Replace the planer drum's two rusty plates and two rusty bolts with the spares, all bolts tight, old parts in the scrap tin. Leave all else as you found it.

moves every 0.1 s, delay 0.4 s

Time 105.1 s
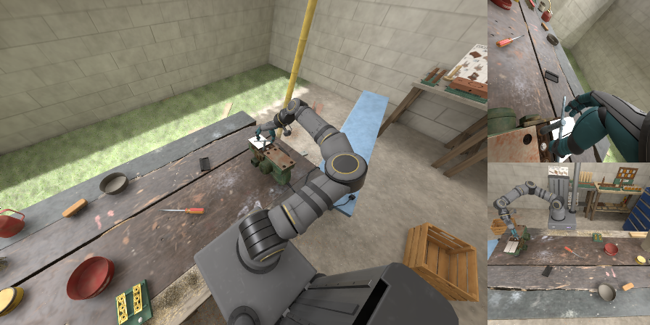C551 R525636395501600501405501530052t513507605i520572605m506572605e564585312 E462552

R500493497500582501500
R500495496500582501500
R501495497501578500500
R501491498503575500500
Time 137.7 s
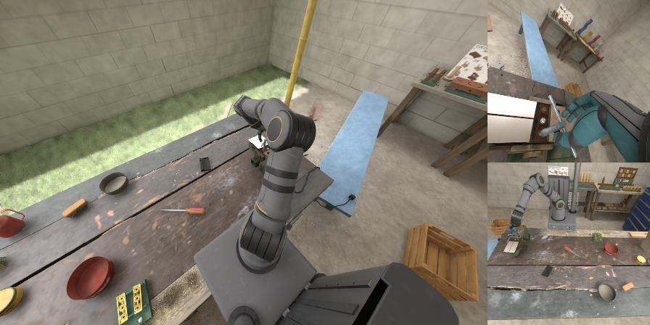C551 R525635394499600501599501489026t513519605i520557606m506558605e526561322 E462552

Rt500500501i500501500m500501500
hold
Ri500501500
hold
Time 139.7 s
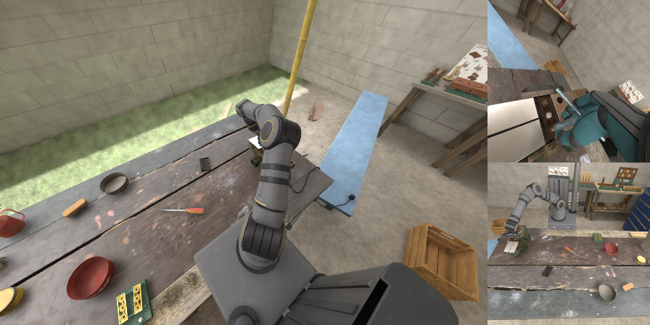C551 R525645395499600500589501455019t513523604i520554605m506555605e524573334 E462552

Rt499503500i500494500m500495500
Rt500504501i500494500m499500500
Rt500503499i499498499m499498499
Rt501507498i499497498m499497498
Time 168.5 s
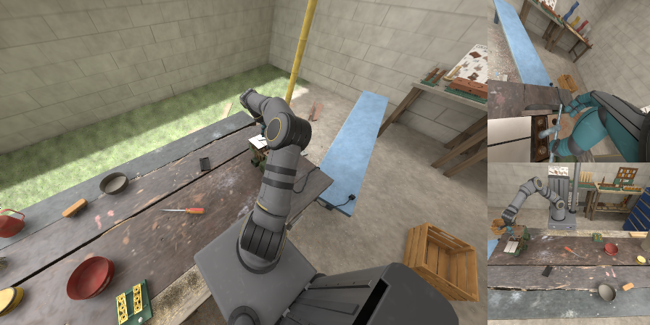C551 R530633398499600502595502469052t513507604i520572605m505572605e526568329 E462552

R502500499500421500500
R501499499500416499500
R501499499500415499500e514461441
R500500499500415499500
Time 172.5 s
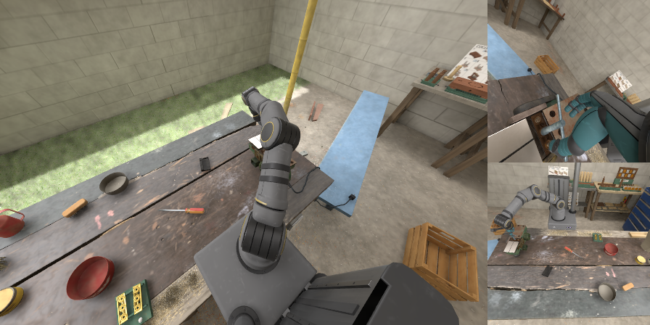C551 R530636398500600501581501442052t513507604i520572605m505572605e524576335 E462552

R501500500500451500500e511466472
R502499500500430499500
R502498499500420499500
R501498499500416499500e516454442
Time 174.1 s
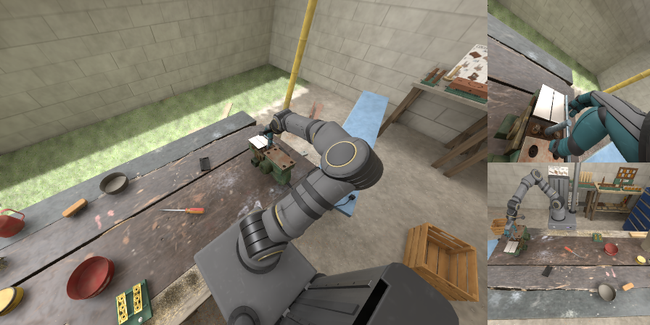C551 R530638398502600497477503597052t513507604i520572605m505572605e554564303 E462552

R497503500499459503500
R498502499499500502500e502507500
R500500499499537501500
R501496498500564501500
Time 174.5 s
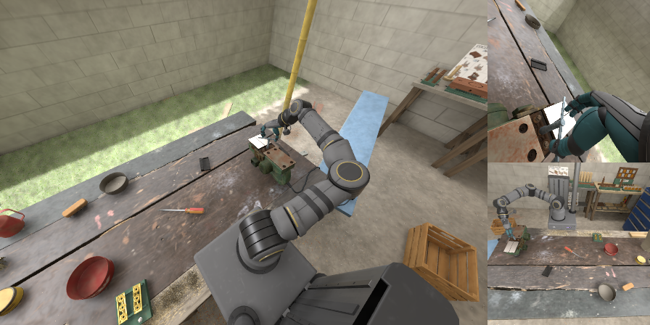C551 R531636400503600500412502547052t513507604i520572605m505572605e567590311 E462552

R501493497500577501500
R500492496501582501500e473413457
R499493496501584502500e440400472
R499494496501584502500e411403489
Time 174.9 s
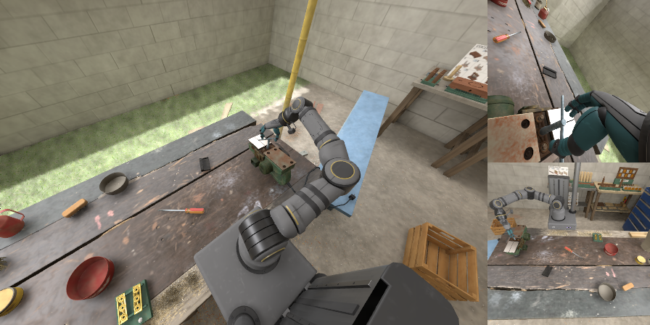C551 R530636400501600500410501545052t513507604i520572605m505572605e566595315 E462552

R499494497502585501500e399422504
R500493498503585500500e411451515
R501491500504586499500e435479526
R501491501504586498500e460501538
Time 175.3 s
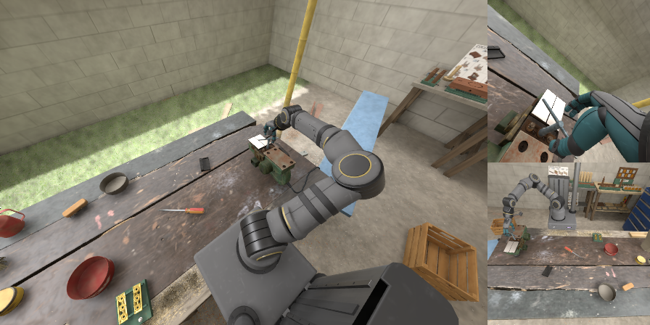C551 R530634399502600498474502597052t513507604i520572605m505572605e562573302 E462552

R500493501503587498500e475517549
R498496500501587498500e482530558
R496499499500586498500e482540561
R495501499498586498500e481550562
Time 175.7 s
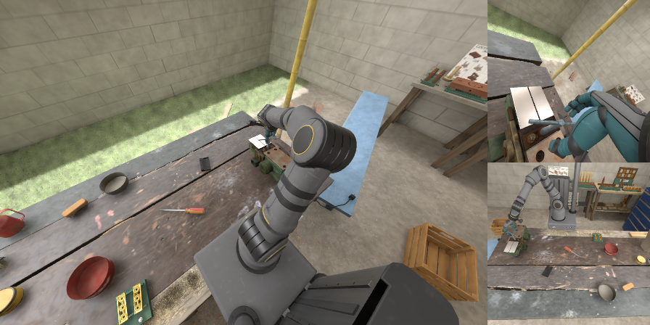C551 R531634398498600498557503582052t513507604i520572605m505572605e536554305 E462552

R495504499498584498500e481557559
R495509498497566499500
R496515498498540499500
R498514498498500499500
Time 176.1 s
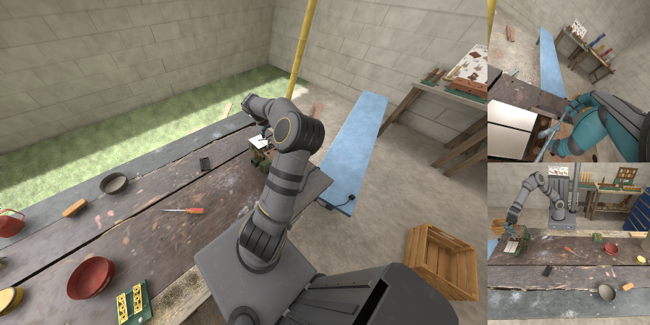C551 R531632398498600502600502506052t513507604i520572605m505572605e529560320 E462552

R500509498499463499500
R501504499500436499500e513458462
R502500498500422499500e517452450
R501500499500417499500
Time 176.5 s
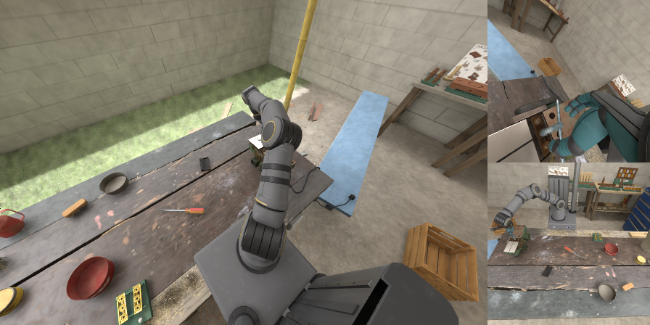C551 R530635398500600501583501444052t513507604i520572605m505572605e525574334 E462552

R501499499499415499500
R500500499499415499500e514468443
R500500499499415499500
R500501500499416500500e534493458
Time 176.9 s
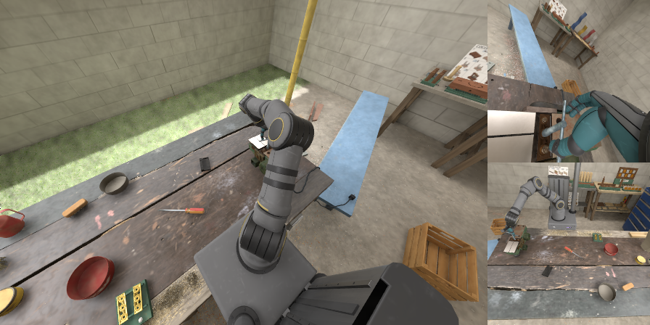C551 R531636398500600501600500501052t513507604i520572605m505572605e528566327 E462552

R500501501500417500500
R501499503501418501500e586545477
R502496505503419501500
R503493506503419502500
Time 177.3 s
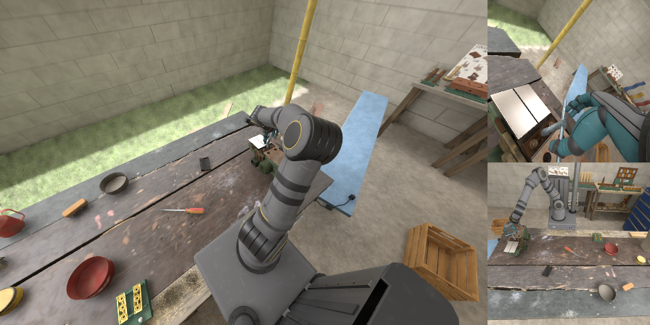C551 R531637398500600499562501578052t513507604i520572605m505572605e533555310 E462552

R503493506503418503500
R502496504502416503500e535595536
R500499503500415503500e505577553
R498502500500429503500
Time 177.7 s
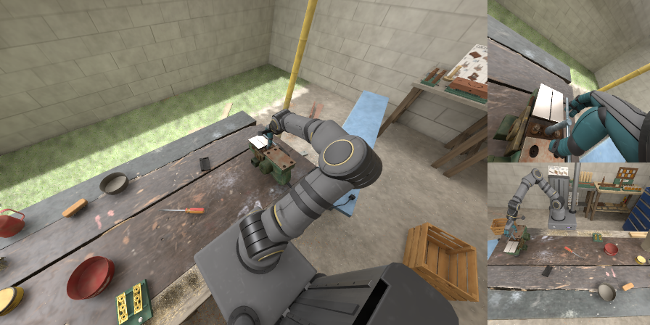C551 R530638398502600497482503598052t513507604i520572605m505572605e552563303 E462552

R497503499499453503500
hold
hold
hold
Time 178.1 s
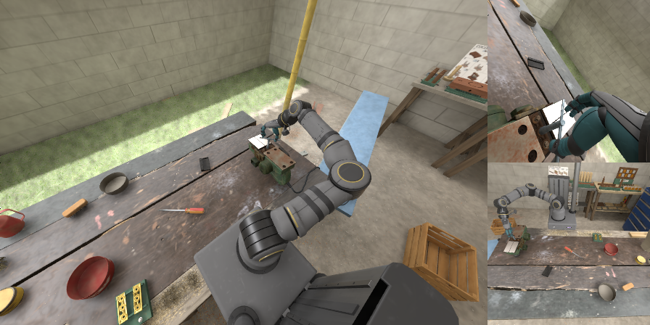C551 R531636400503600501414502550052t513507604i520572605m505572605e568590310 E462552

hold
R500500500500503500500
R501499500500524500500
R501498500500549500500
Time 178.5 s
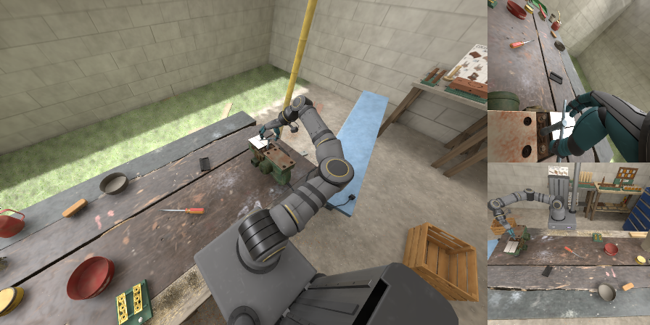C551 R530637399500600501403500523052t513507604i520572605m505572605e564597319 E462552

R501495499500569500500e512453448
R501492498501579501500e495431449
R500492497501583501500e467410459
R498493496501584501500e433398475
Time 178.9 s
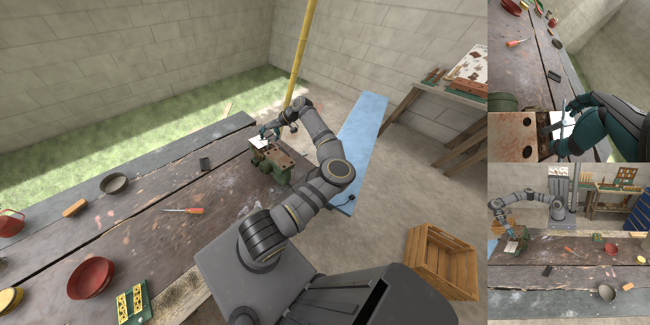C551 R530637399501600500405500532052t513507604i520572605m505572605e565597318 E462552

R498495496501584501500e406404492
R499494496502584501500e400426506
R500492498503585500500e415456517
R501490500504586499500e441484528
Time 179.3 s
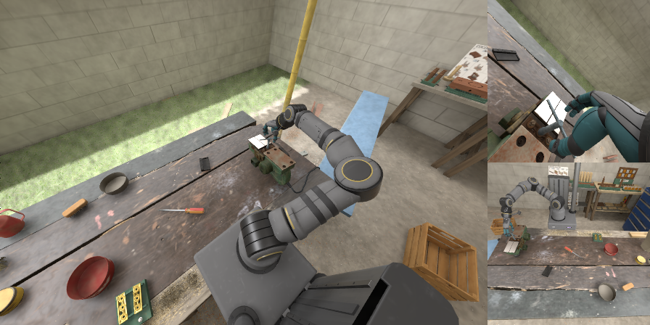C551 R531634399502600499458502591052t513507604i520572605m505572605e566579304 E462552

R500491501504587498500e463505540
R499494501503587497500e477520551
R497497500501586497500e482532559
R496499499500586497500
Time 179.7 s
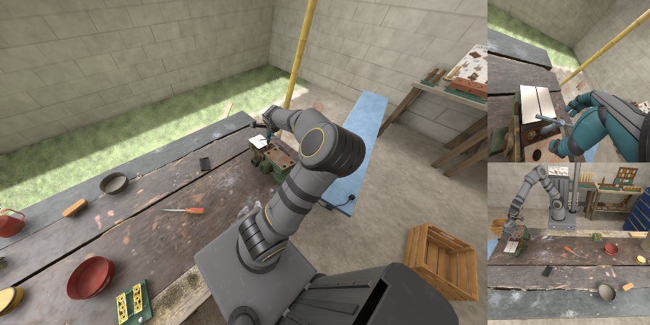C551 R531634398499600496542504591052t513507604i520572605m505572605e540555304 E462552

R495502499499585498500
R494505499498581498500e481556556
R495510499498560499500
R496514498498532499500
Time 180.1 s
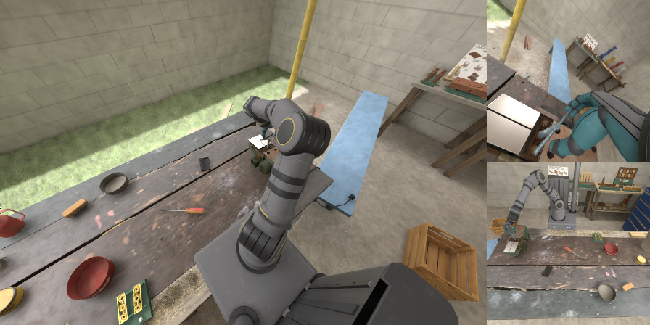C551 R531632398498600501597502524052t513507604i520572605m505572605e530558316 E462552

R499513498498492499500
R500508498499457500500
R502503499499433500500e514457459
R502500499500421500500
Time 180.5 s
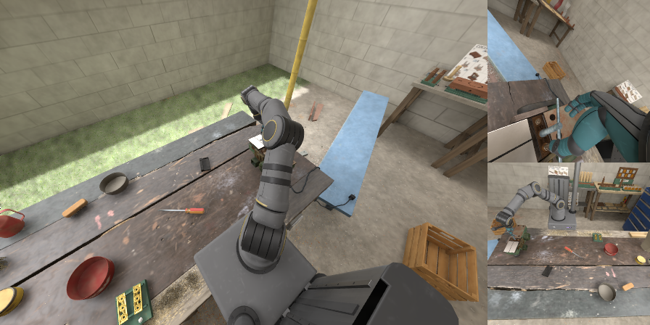C551 R530634398500600501586501448052t513507604i520572605m505572605e525572333 E462552

R501499499500417499500e517456443
R501500499500415499500
R500500499500415499500
R500500500500415499500e522481450
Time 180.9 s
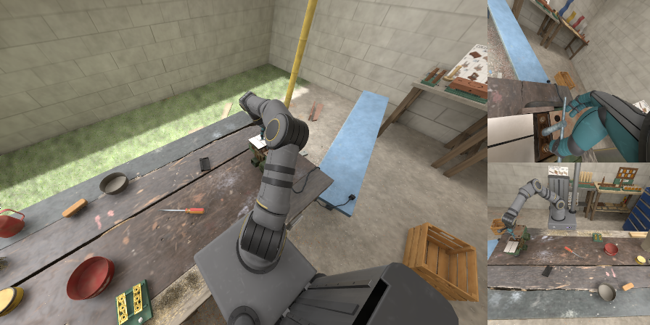C551 R530636398499600500599501484052t513507604i520572605m505572605e526568330 E462552

R499501500500416500500
R500500502500417500500
R501498504501418500500e589551478
R502495506503419501500e599581489
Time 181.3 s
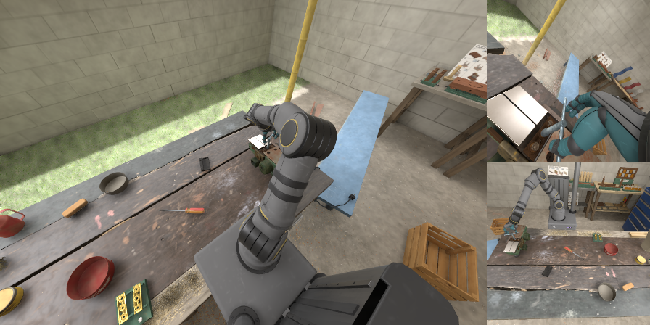C551 R531636398499600500575501566052t513507604i520572605m505572605e531556313 E462552

R503493506503418502500
R504493505503417503500
R502496503501416503500
R500500502500416503500
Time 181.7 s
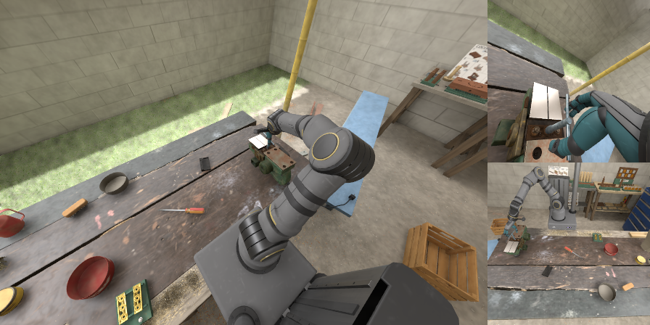C551 R530638398501600496498504600052t513507604i520572605m505572605e546558303 E462552

R498502500500434503500e487546550
hold
R498501499500499502500
R500499499499536501500
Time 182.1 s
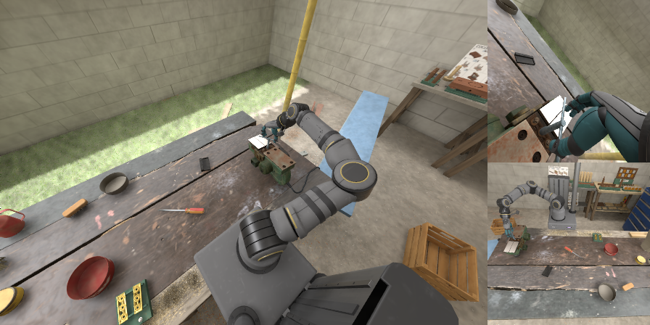C551 R531636400503600500424502564052t513507604i520572605m505572605e567586307 E462552

R501496498499564501500e513460452
R501493498500578501500e500437448
R500492497501583501500
R499493497501584501500
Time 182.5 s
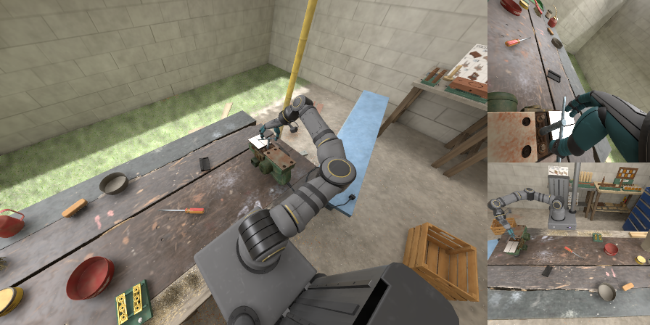C551 R530636399501600501405500531052t513507604i520572605m505572605e565596318 E462552

R498495496501584501500
R499495496502585501500e400421503
R500492498503585500500e411450514
R501490499504586499500e436479525
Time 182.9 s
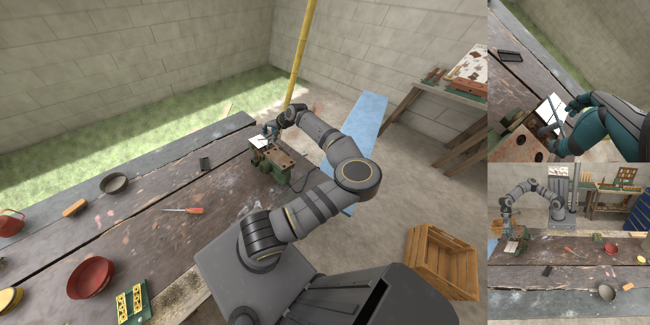C551 R531634399502600499454502589052t513507604i520572605m505572605e566581305 E462552

R501491501504587498500e460501537
R500493501503587498500e475517549
R498496501502587497500e482530557
R496498500501586497500e482539561
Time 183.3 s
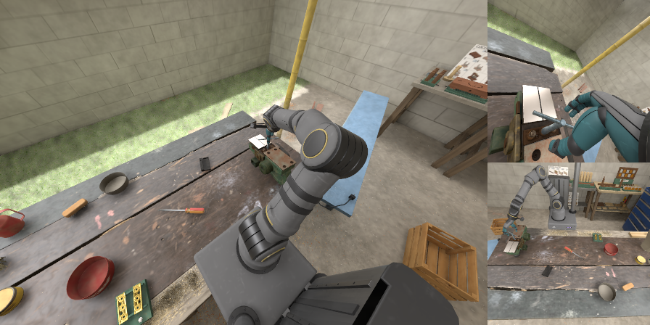C551 R530634398499600496538504593052t513507604i520572605m505572605e541555303 E462552

R495501499499586498500e481549562
R495504499498584498500e480556558
R495509498498566499500
R496514498498541498500
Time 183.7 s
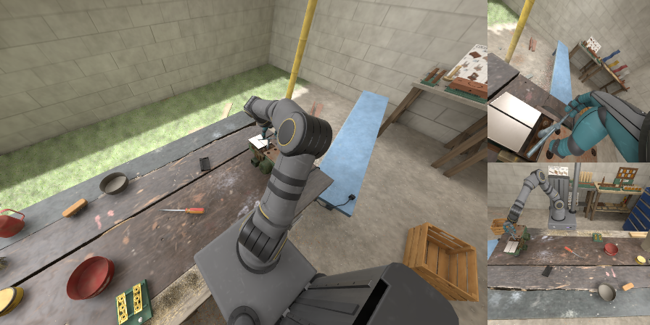C551 R531632398498600500596502528052t513507604i520572605m505572605e531557315 E462552

R497513498
R499509499499507499500
hold
hold
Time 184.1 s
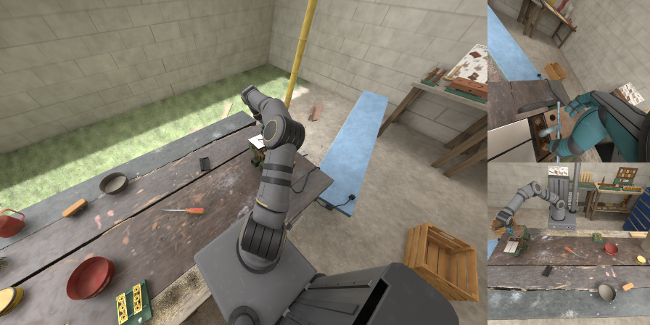C551 R530633398499600501587501450052t513507604i520572605m505572605e525571332 E462552

hold
hold
R500500500500476500500
R501500500500451500500e512465471
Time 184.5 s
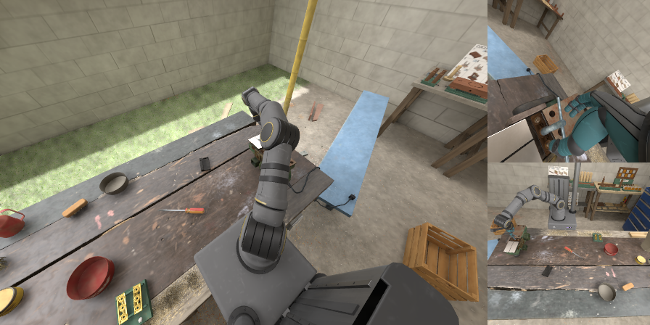C551 R530636398500600500581500441052t513507604i520572605m505572605e524576336 E462552

R502499499500429500500
R502498499500420500500
R502498499500416499500e517454442
R501499499500415499500
R501500499500415499500
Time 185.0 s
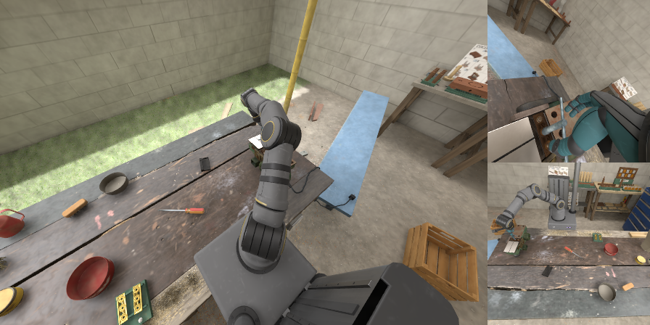C551 R530636398500600500590500456052t513507604i520572605m505572605e525572333 E462552

R500500499500415500500e522481450
R500501500500416500500
R500501501500417500500e565522469
R501498504502418500500
